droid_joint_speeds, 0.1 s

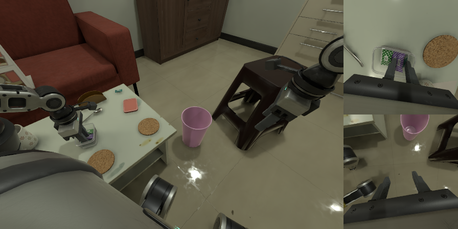R joints 71 29 -61 98 78 -102 -14, 459 -86 199, 4 16 -99, 97 -23 0, 60. L joints 65 112 -102 120 80 -55 -30, 198 483 38, 0 0 -100, -65 -76 0, 24. Torso joints 31. Base. Head 28 48. Camera 109 37 499, 59 32 -74, 47 -88 0

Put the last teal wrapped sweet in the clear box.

[-0.02, 0.00, -0.01, -0.01, -0.02, 0.01, 0.00, 0.46, 0.53, 0.20, 0.12, 0.03, 0.32, -0.57, -0.12, 0.74, 0.010, 0.000, 0.000, 0.00, 0.00, 0.00]
